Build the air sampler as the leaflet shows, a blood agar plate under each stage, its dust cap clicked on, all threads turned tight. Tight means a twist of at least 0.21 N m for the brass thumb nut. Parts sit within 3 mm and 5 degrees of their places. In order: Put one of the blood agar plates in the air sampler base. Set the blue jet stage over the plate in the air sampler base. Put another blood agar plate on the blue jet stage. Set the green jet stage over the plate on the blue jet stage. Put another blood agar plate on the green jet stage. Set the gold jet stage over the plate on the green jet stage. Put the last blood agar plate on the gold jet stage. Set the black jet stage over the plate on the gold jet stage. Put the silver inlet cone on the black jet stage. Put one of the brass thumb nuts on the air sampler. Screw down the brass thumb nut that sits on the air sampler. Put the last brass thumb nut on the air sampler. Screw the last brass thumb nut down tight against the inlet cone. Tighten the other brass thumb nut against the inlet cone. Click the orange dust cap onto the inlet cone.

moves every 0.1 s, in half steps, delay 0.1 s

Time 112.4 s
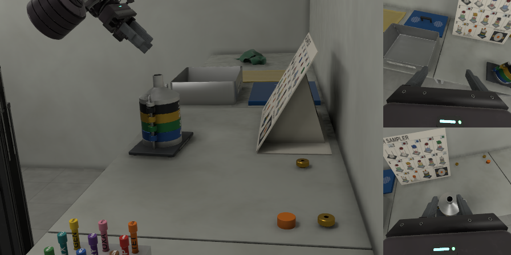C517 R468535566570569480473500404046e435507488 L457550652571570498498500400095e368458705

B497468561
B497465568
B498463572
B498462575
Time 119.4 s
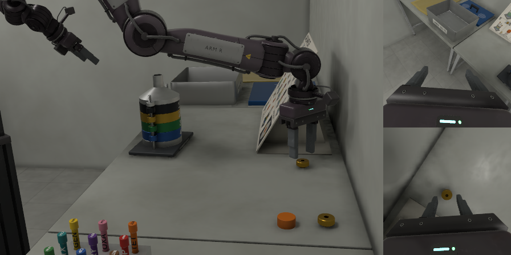C517 R560599510500600500418500443046e473522507 L411556644559570540556500417095e308464639

hold
hold
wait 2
Re501500486
Re502500476
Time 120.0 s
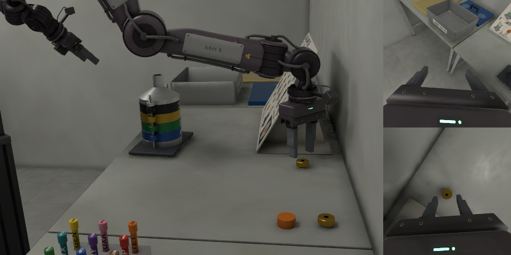C517 R560599511500600500418500443046e472523506 L411557644559570540556500417095e308464639

Re505498476
Re511494478
Re512492477
Re517488477
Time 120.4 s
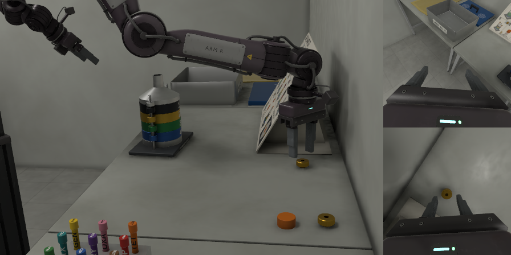C517 R560599511500600500418500443046e474522501 L411556644559570540556500417095e308464639

Re521486477
Re523484476
Re526480476
Re530476476
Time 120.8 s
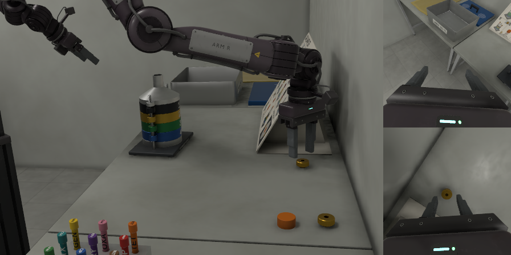C517 R560599511500600500418500443046e478519495 L411557644559570540556500417095e308464639

Re533474477
Re532472480
R497498499e533470481
Re532468484
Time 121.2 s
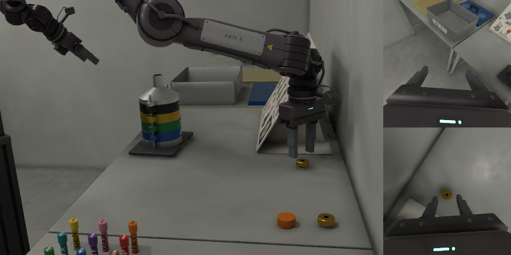C517 R560599511500600500418500443046e485513490 L411556644559570540556500417095e308464639

Re532468487
Re531468490
Re530468492
Re528468496
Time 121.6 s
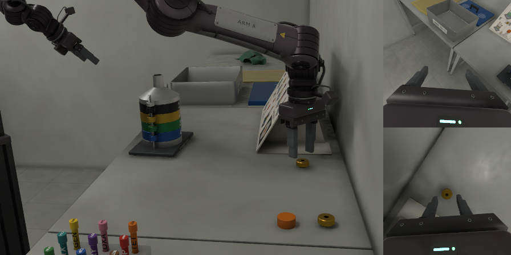C517 R560599511500600500418500443046e491506487 L411557644559570540556500417095e309464639

Re524470498
Re523472501
Re522472502
hold
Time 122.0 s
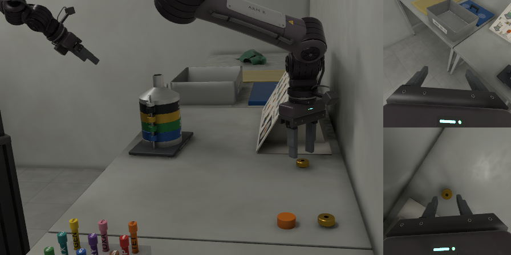C517 R560599511500600500418500443046e496500486 L411556644559570540556500417095e308464639

hold
hold
R498512497
R502522495
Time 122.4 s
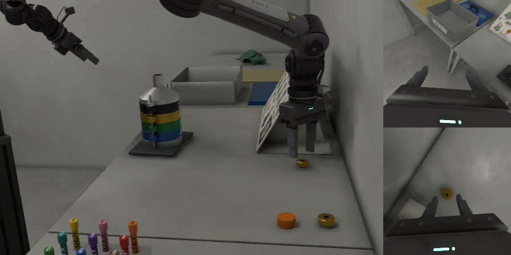C517 R560600511500600500418500443046e496500487 L411556644559570540556500417095e308464639

R500524496
R499518498
R499510498
R499500498
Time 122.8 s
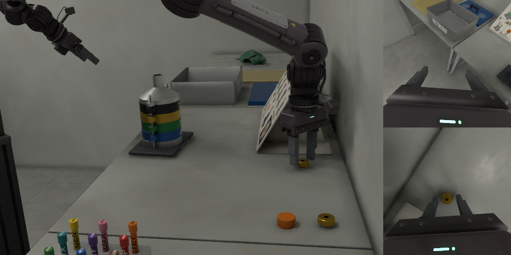C517 R561605510499600500418500443046e497500491 L411557644559570540556500417095e308464639

hold
R496498497500500500470
R497498499
hold
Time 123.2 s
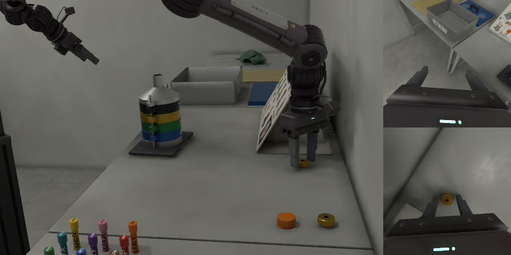C517 R561605509500600500418500443046e497500492 L411556644559570540556500417095e308464639

hold
hold
hold
hold
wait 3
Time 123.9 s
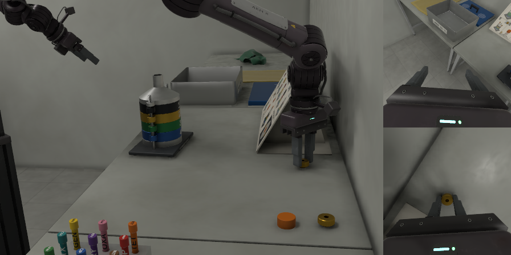C517 R561605510500600500418500443028e497500492 L411556644559570540556500417095e308464639

R496498500
hold
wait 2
R497480499
R497458499
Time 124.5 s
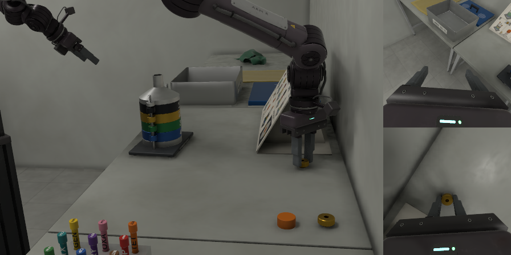C517 R561605510499600500418500443028e497500490 L411556644559570540556500417095e308464639

R496428497
R495402498
R496382497
R495370498500496500500e511452455
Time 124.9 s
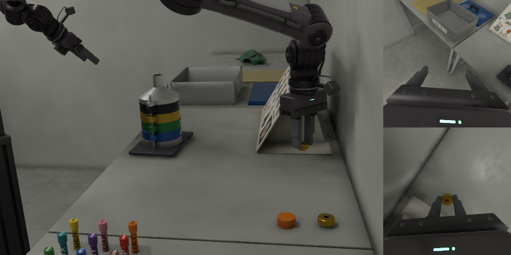C517 R561588510500600500418500443028e496496478 L411556644559570540556500417095e308464639

R488370502500482500500e518428451
R478378506500468500500e522402449
R456416504501440502500e513402449
R436460504499412503500e497428454
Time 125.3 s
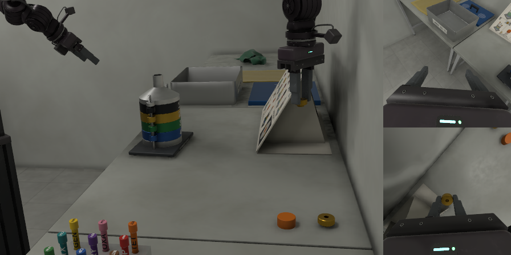C517 R558561511501600500430501429028e499477466 L411556644559570540556500417095e308464639

R428486506499398503500
R429490508500396500500
R430492510500396500500
R430492510500394500500
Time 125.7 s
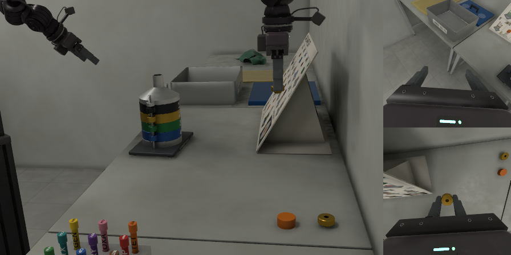C517 R543558512501600499499499400028e496468458 L411556644559570540556500417095e308464639

R431492511501394502500
R430492514501394502500
R431494516500396500500
R431492520500396500500
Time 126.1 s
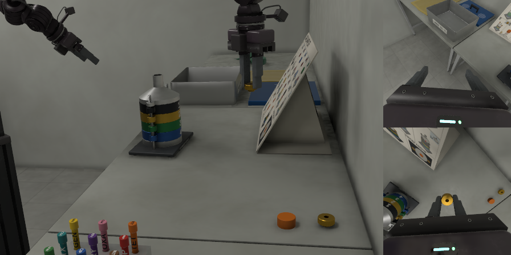C517 R528557515501600500572500430028e494462454 L411556644559570540556500417095e308465639

R431490525500396500500
R432492529500394500500
R433492535500394500500
R432492543498394501500
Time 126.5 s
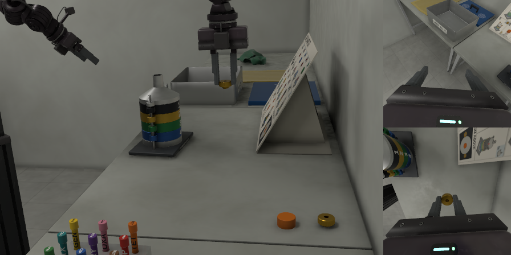C517 R513556521501600500600499503028e494463454 L411556644559570540556500417095e308465639

R433490556498396501500
R433488569500398500500e528550551
R449490568500418500500e536526560
R466492558500444500500e536504560
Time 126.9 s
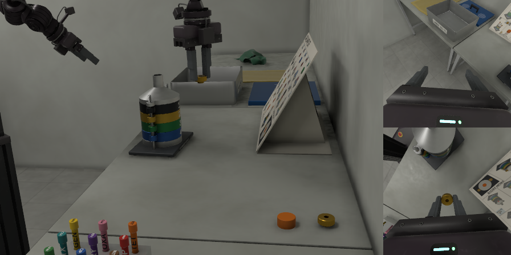C517 R499554534501600500570499572028e500471464 L411556644559570540556500417095e308465639

R474492551500460500500e533496559
R477492549500464500500e531494559
R475492562500462500500e532494578
R472490594500456500500e537492610
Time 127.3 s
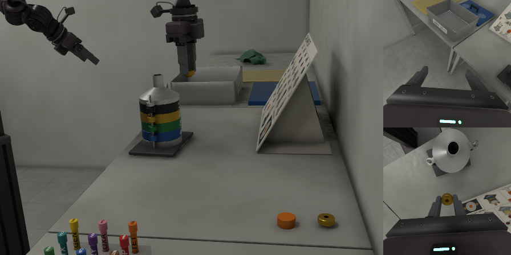C517 R493552546501600500543500590028e507470479 L411556644559570540556500417095e308464639

R471492615500454500500e533480637
R471502620500454500500e523466639
R475518603502460499500e508460624
R481536573502472499500e498470595
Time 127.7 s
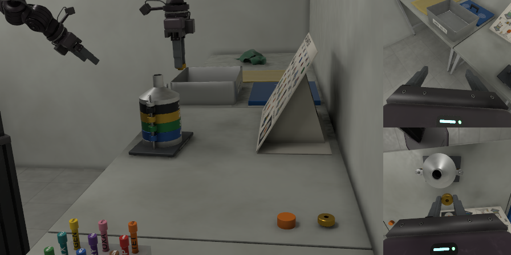C517 R488553571501600500510500600028e512464508 L411557644559570540556500417095e308464639

R488544539503482501500e494484563
R494536515e495494532
R501522502503498501500
R499512498
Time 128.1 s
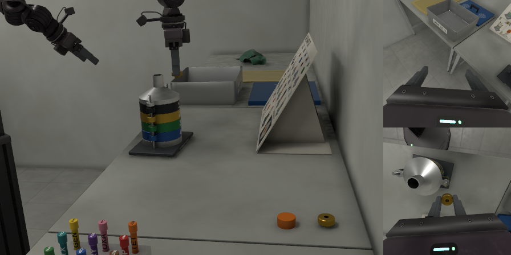C517 R486561579501600501498499600028e511462516 L411556644559570540556500417095e308464639

R498504497
hold
hold
hold
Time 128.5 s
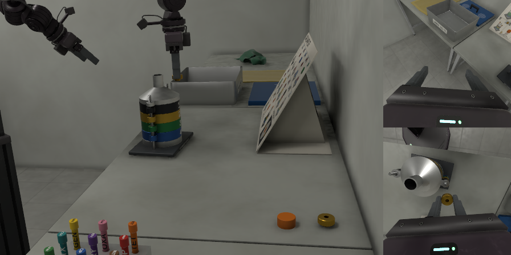C517 R486562579501600501498499600028e511462516 L411557644559570540556500417095e308464639

hold
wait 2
R503500496
hold
hold
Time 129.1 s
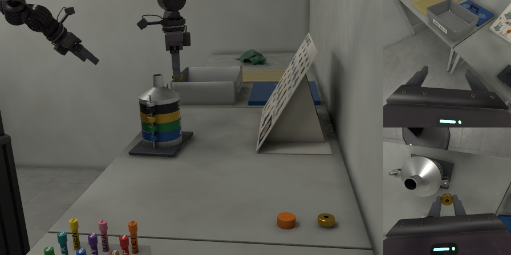C517 R486562579501600501498499600028e511462516 L411557644559570540556500417095e308464639

hold
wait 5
R491500496
R479500496498500501500
R469500494
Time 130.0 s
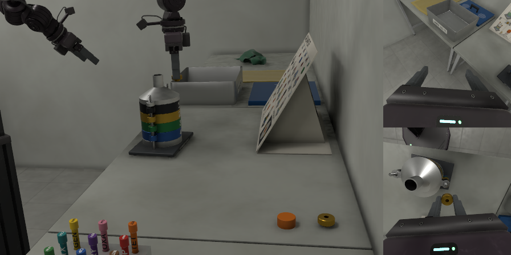C517 R484562579500600500498500600028e511463517 L411557644559570540556500417095e308464639

R465500495
R470500496500502500500
R482500496
R491504496498500501500
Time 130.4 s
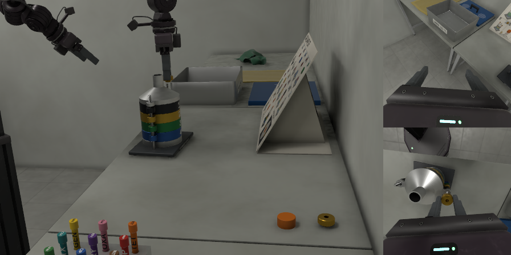C517 R478562579500600500499500600028e510464519 L410557644559570540556500417095e308464639

R498510497
R500516496500500500500
R498516497
R501514497
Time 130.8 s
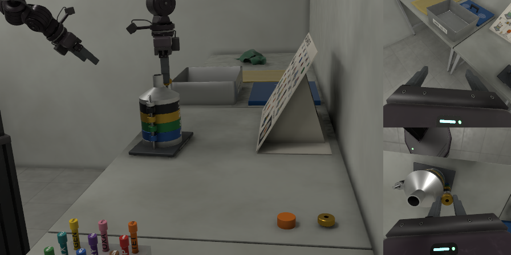C517 R478566578500600500499500600028e510465520 L411557644559570540556500417095e308464639

R501512497
R499508498
hold
hold
